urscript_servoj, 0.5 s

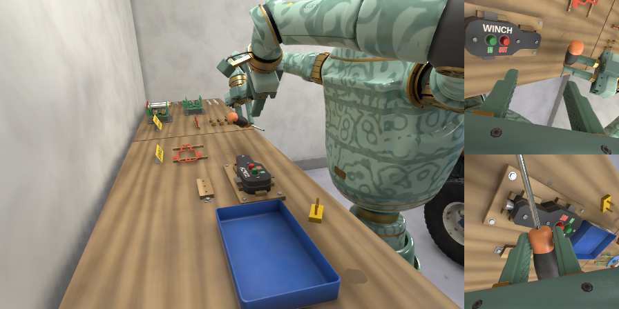R joints 118 65 -105 126 136 -71 28, 404 -169 159, -1 54 -84, -71 59 39, 27. L joints 120 43 -92 114 141 -65 85, 436 36 262, 0 -66 -75, 1 -75 66, 56. Torso joints 274. Base. Camera 611 670 375, -17 -92 -35, -98 20 -5
servoj([2.0668, 1.1429, -1.8257, 2.1948, 2.3757, -1.2331, 0.4864]) # right
rq_move(193) # right
servoj([2.1003, 0.7563, -1.6107, 1.9882, 2.4584, -1.1412, 1.4860]) # left
rq_move(126) # left
set_torso([0.274])
set_base([0.000, 0.000, 0.0000])

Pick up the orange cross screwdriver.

servoj([1.8630, 0.9010, -1.6357, 2.1160, 2.2524, -0.9862, -0.1635]) # right
rq_move(255) # right
servoj([2.0823, 0.7345, -1.6215, 1.9947, 2.4160, -1.1061, 1.4936]) # left
set_torso([0.275])
set_base([0.000, 0.000, 0.0003])
